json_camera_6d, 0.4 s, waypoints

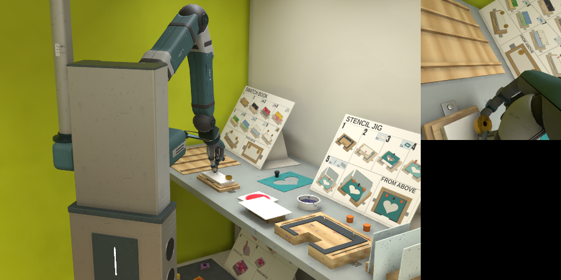R 19 104 1988, 0 96 28, 49 -24 84, 8, tips 8 30 124, 21 61 126, 6 45 70. Base. Camera 683, 0 -96 -27
{"arm": {"position": [0.019, 0.104, 1.988], "rotation": [-0.874, -0.138, 0.466, 0.486, -0.241, 0.840], "gripper": 0.008, "thumb": [0.008, 0.030, 0.124], "index": [0.021, 0.061, 0.126], "middle": [0.006, 0.045, 0.070]}, "base": [0.000, 0.000, 0.000]}

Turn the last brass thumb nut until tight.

{"arm": {"position": [0.019, 0.104, 1.987], "rotation": [-0.874, -0.138, 0.467, 0.487, -0.240, 0.840], "gripper": 0.012, "thumb": [0.014, 0.026, 0.124], "index": [0.015, 0.065, 0.125], "middle": [0.006, 0.044, 0.070]}, "base": [0.000, 0.000, 0.000]}
